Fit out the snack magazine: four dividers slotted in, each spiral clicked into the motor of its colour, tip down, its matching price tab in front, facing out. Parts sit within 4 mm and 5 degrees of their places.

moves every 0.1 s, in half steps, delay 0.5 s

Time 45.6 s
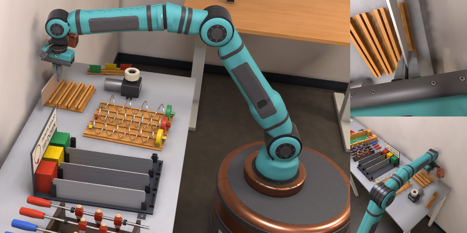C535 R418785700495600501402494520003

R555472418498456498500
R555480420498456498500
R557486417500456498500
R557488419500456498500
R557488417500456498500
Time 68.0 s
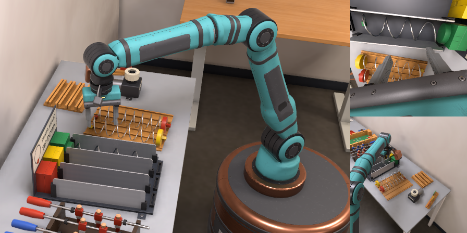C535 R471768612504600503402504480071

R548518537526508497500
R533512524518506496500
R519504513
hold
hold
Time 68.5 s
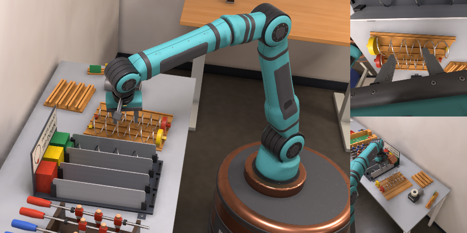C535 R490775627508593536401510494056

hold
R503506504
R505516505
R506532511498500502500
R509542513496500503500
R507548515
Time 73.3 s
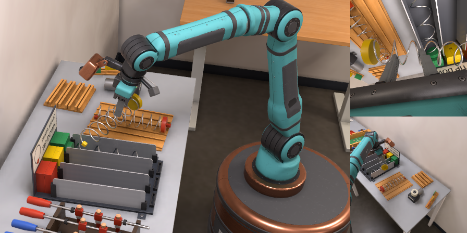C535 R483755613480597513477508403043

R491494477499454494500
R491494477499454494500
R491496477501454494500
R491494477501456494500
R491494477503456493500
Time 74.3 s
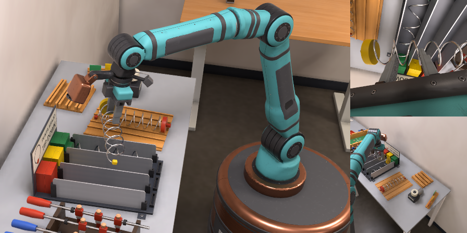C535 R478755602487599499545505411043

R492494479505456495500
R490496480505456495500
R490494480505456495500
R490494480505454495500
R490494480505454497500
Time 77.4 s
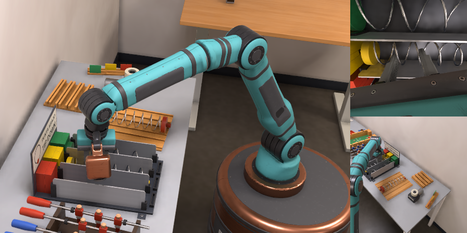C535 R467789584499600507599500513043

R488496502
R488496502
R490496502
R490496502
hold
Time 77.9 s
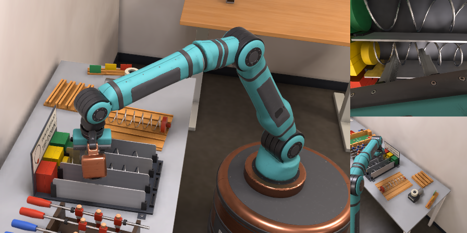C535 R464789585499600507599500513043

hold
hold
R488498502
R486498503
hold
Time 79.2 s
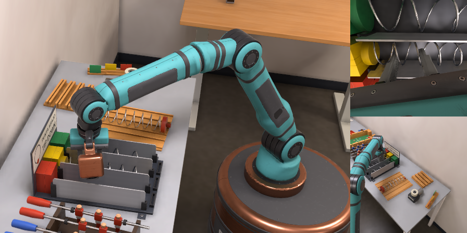C535 R463788585501600507599498513043

hold
hold
hold
hold
hold
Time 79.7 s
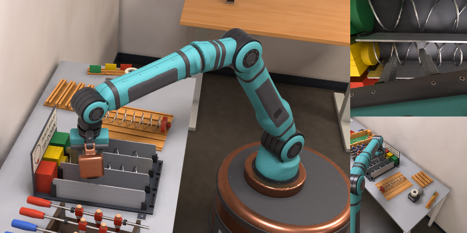C535 R463789585500600507599499513054

R502484502
R502466502
R505434503
R508412511
R519404533500502500500
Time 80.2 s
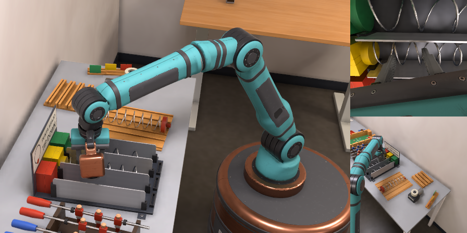C535 R463789585500600507599499513054

R532412559500504500500
R548436586498506500500
R559460604498506500500
R564486616498506500500
R566502615498506500523
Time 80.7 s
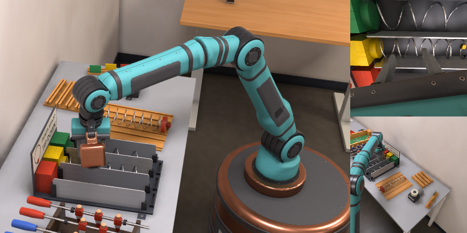C535 R464777586499600507599500513054

R564512618498508500500
R566516615
R564518616500506498500
R566518615500506498500
R564518616498508498500
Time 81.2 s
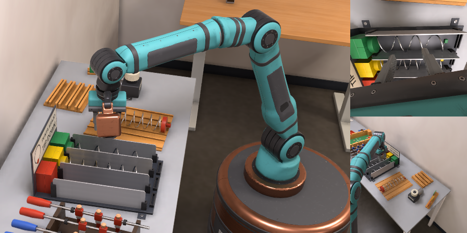C535 R475767606500600505600500509055

R563516614498508500500
R557514601
R550512586500504500500
R537508562500504500500
R525504542
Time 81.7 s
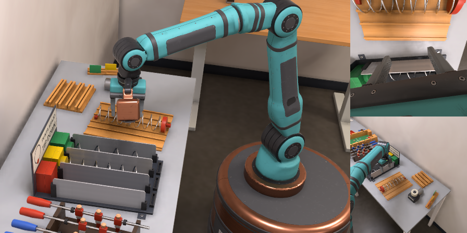C535 R489772632500600504600499504077

R513500522
hold
hold
hold
R502504502
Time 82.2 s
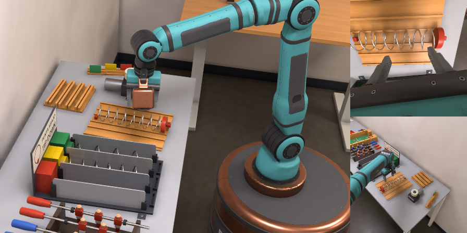C535 R500775653500600502600500500077

R502516502498500500500
R503534504
R503546504496500501500
R503552504
R502546502
R502536502
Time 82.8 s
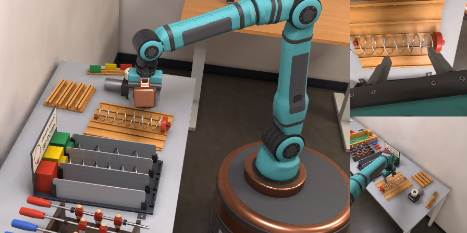C535 R500777654500600503600500500077

R502524502
R502512502
R502504502
hold
R502498502498500500475
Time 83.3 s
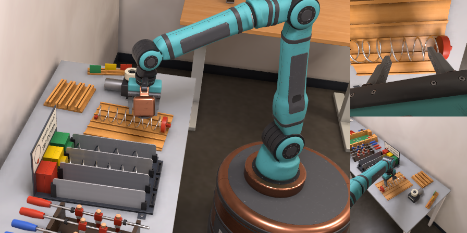C535 R501787654500600501600500500077

hold
hold
hold
hold
hold
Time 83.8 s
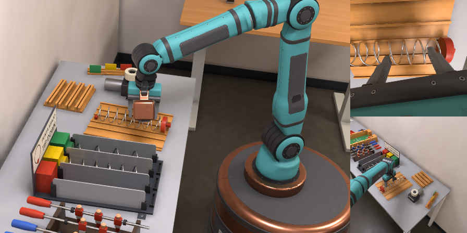C535 R501789654500600501600500500063

R502484500
R502466500
R502436498500504500500
R499412494500508500500
R494408481500520500500
R490420469500530500500
R486442460500540500500
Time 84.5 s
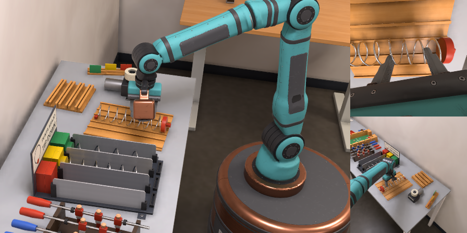C535 R501787654500600500600500500063

R485458456500544500500
R483472456500546500500
R485480454500546500500
R483484454500546500500
R483486454500546500500
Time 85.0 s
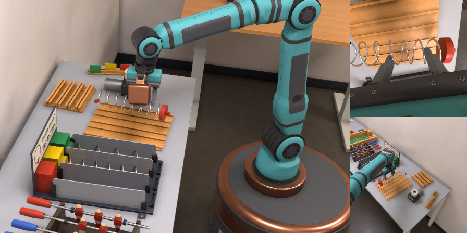C535 R499771650500600500599500486063

R483486454498546500500
R485486454498546500500
R485486454500546500500
R485486454500546500500
R485486454500546500500
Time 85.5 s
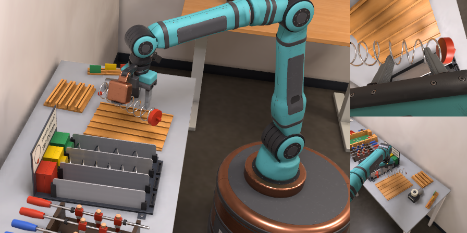C535 R495766640501600501587500451063

R485486454500546500500
R483486454500544500500
R483486454498544502500
R483486454498546502500
R485484454500546500500
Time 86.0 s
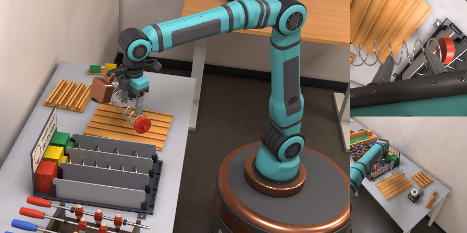C535 R491764629501600500564500423063

R485486454500546500500
R483488454500546500500
R485486454500546500500
R483486454500546500500
R483486454498546500500
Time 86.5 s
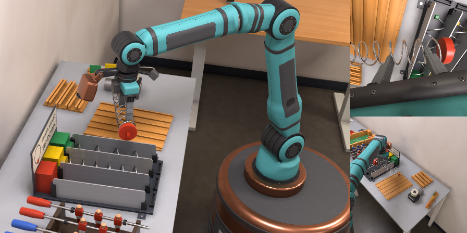C535 R486761617500600500529500404063

R485486454498546500500
R485484454498546500500
R485484454500546502500
R483486454500546500500
R485486454500546500500
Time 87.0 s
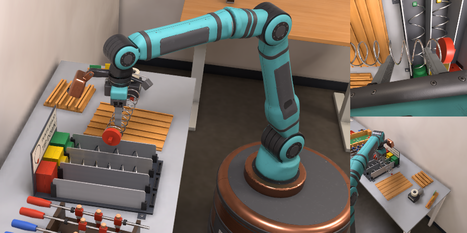C535 R481759607501600500493500400063

R483486454500546500500
R483486454500544500500
R483486454500544500500
R485486454500546500500
R485486454500546500500
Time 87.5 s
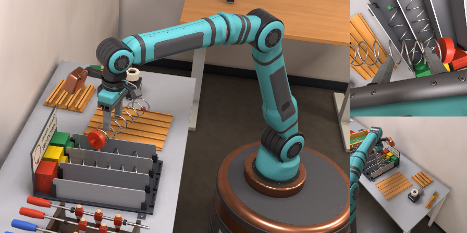C535 R478757597500600500460500408063

R485486454500546500500
R483486454498546502500
R483486454498546502500
R485486456500546500500
R485490456500544500500
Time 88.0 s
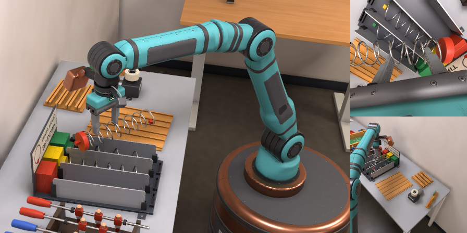C535 R473754587500600500430500428063

R485500456500544500500
R486512458500542500500
R486532462500538500500
R487554466500534500500
R491574477498524500500
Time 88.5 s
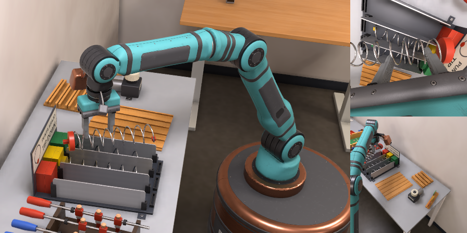C535 R469752576500600500409500458063

R497586486498514500500
R501588496
R502588500500502502500
R502586500
R502582500
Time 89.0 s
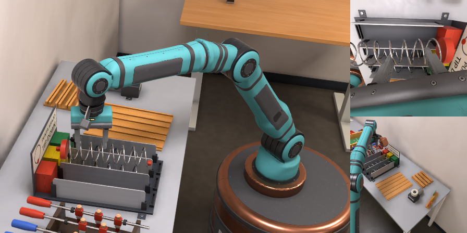C535 R465761566500600500401500489063

R502562502
R502542502
R502518502
hold
hold
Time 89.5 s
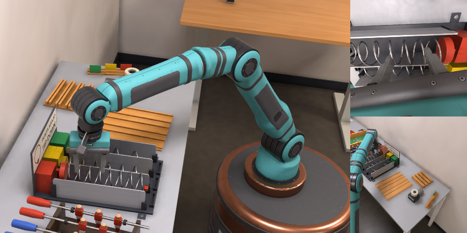C535 R465780566500600500400500492063

hold
R502496502
hold
R500496502
R496498503
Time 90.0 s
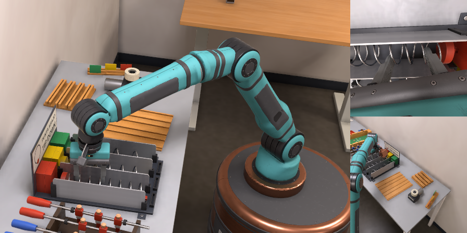C535 R465788566500600500400500492063

R495500503
R491500504
R489498504
R488496502
R490496502
R488498502
R489496504
R489498504
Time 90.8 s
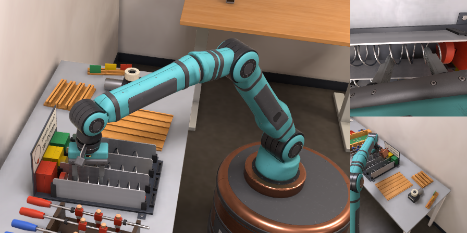C535 R464789566500600500400500492063

R488496502
R490496502
R490496502
R486498503
R486498503
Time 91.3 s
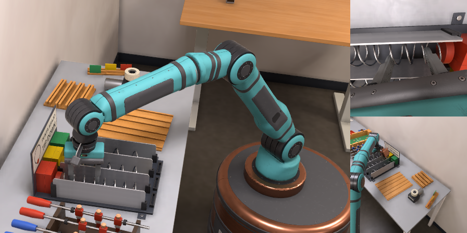C535 R461789566500600500400500492063

hold
hold
R484500503
R482500504
hold
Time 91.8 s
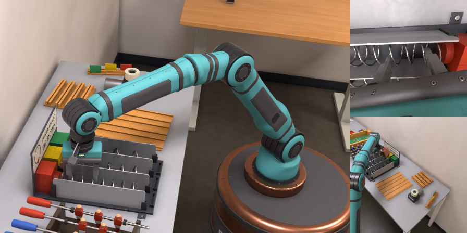C535 R460788566501600501400501492063

hold
hold
R488498502
R494496501
R500496500
R502496502
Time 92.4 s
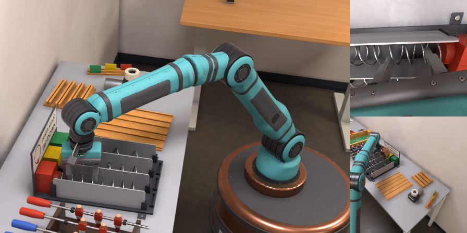C535 R460788566502600500400502492064

R502496502
R502496502499500504511
hold
hold
hold
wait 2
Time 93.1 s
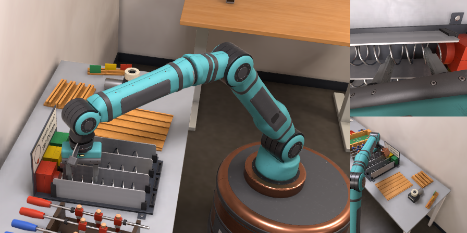C535 R460789566502600500400502492063

hold
R502484502
R500466502
R501436506
R502414512500498500500
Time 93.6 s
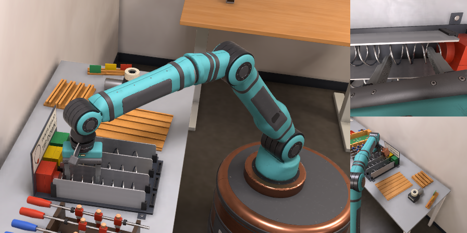C535 R460789566500600500400500492074

R501400535500492500500
R498402564500484500500
R496422595500476500500
R496442613500470500500
R496466625500468500500
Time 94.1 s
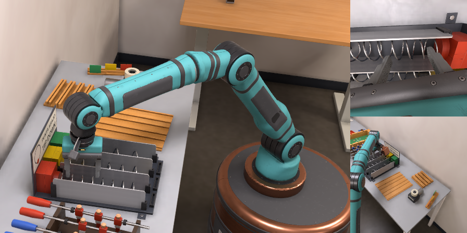C535 R460780567500600500400500492074

R495480629500468500460
R496492631500468500460
R496496631500466502462
R496498631500466502500
R496496631500466502500
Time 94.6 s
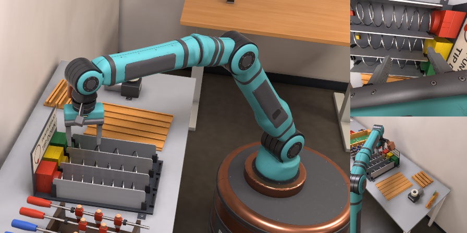C535 R459765584500600500403500476074

R494496632502466500500
R494496632502466500500
R494498632502468500500
R496498631500468502500
R496498631500468502500
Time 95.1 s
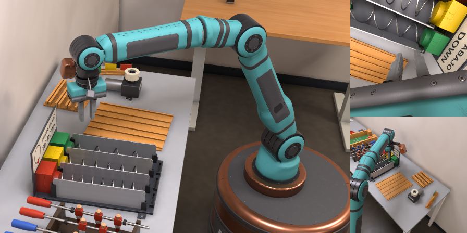C535 R457763613500600499413500451024

R496498631500466502500
R494498632500466500500
R494498632502466500500
R494496632502468500500
R496496631500468502500
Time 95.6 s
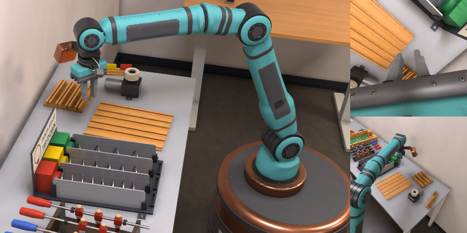C535 R455764646500600499430500429024

R496498631500466502500
R496498631500466500500
R496498631502466500500
R494498632502466500500
R494500632500466502500
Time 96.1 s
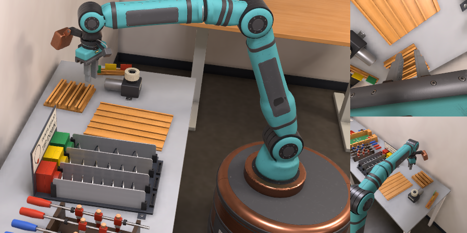C535 R453764672500600500449500414024

R494500632500468502500
R496508631500468500500
R497518627502468500500
R496538621502468500500
R497552609502472500500
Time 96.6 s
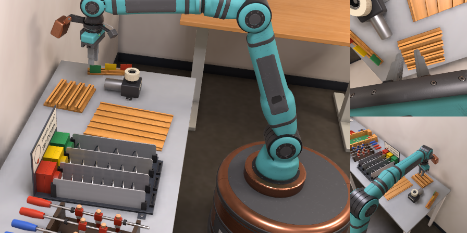C535 R452764702500600500474500404024

R498566582500480500500
R498570553500488500500
R499560527500494502500
R502540512
R503518504
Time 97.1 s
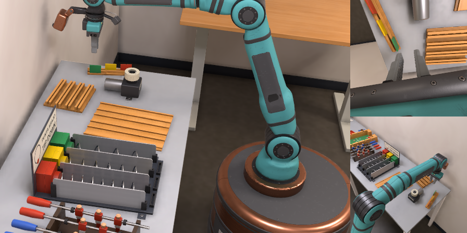C535 R450769730500600500499500400024

hold
hold
hold
hold
hold
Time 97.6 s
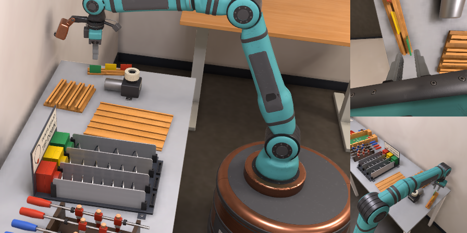C535 R449782740500600500507500400024

R502510500500498500494
R502524500
R502544500
R504554499
R502550500
R502536500
R502518500
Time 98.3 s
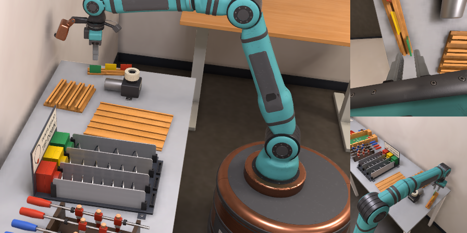C535 R449783740500600500507500400018

hold
hold
R502498500500500500482
hold
hold
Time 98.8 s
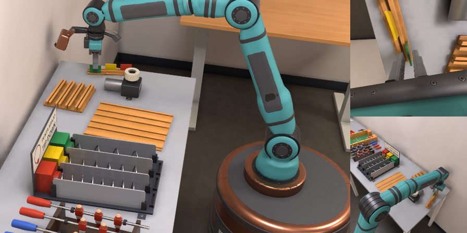C535 R449794739500600500507500400018

hold
hold
hold
R502484502
R502468500
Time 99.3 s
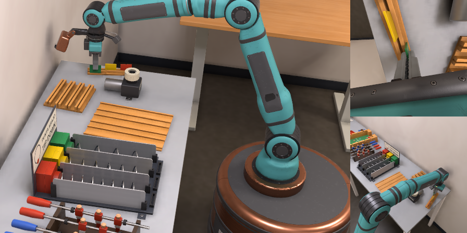C535 R449795739500600500507500400003

R502438500
R503414495500502500500
R511394482500506500500
R519390464500514500500
R532402436500522500500
R542420416500530500500
R551440398500536500500
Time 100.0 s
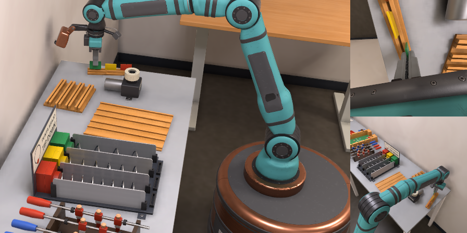C535 R449788739500600500507500400003

R554458391500538500500
R555472387500540500500
R557480385498540500500
R559484384498540500500
R559484384498540500500
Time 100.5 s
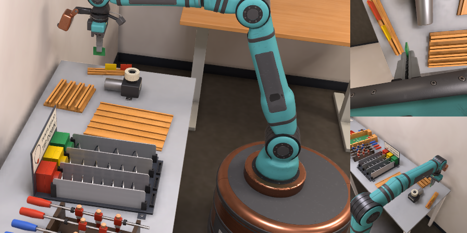C535 R455767727500600500492500400003

R557484385500540500500
R557486385500542498500
R557484385500542498500
R557484387498540500500
R557484387498540500500
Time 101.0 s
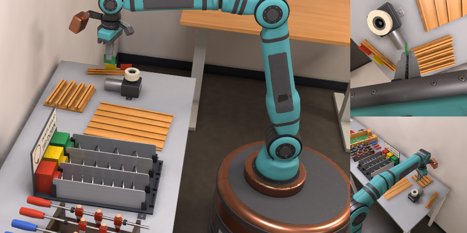C535 R467762701500600500462500408003

R559484386498540500500
R559486384498542500500
R557486385498540498500
R557484385498540498500
R557484385500540498500
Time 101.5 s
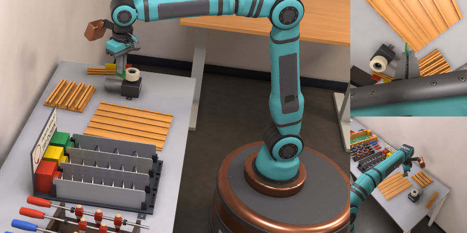C535 R480759675500600501434500425003

R559484384500542500500
R559484384500540500500
R557484387498540500500
R557486385498540498500
R557492385498542498500
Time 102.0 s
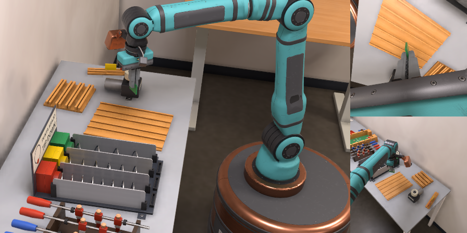C535 R492756649500600500414500449003

R557500385498540498500
R555518389500540500500
R551538396500536500500
R541566417498530500500
R529590441498520498500
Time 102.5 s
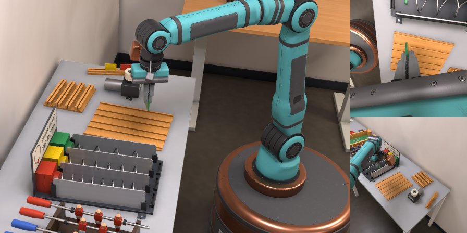C535 R506753620500600500402500483003

R518610470498512498500
R508618488
R504608497
R502592502
R502564502
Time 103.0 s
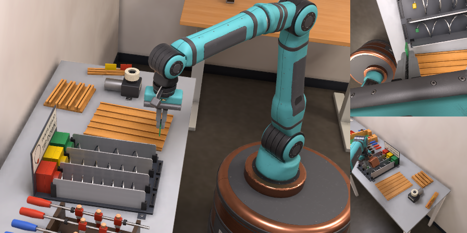C535 R516762600499600500400499507003

R502540502
R502518502
R502506502
hold
hold
